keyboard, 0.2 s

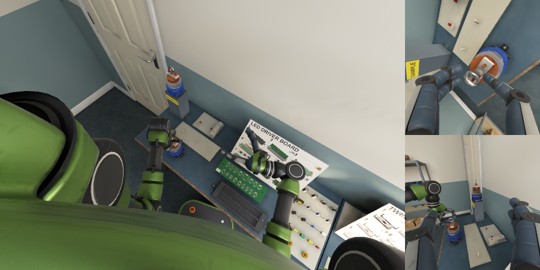R 140 628 296, -62 0 78, 78 0 62, 126, tips 0 -75 146, 12 74 147, -12 74 147. L -171 839 411, 9 86 50, -16 51 -85, 36, tips 0 27 145, 12 -26 147, -12 -26 147. Camera 1025, 0 89 46, 100 0 0

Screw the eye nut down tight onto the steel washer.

L> f2 q1 x9 thumb 0 -5 0 index 0 5 0 middle 0 5 0
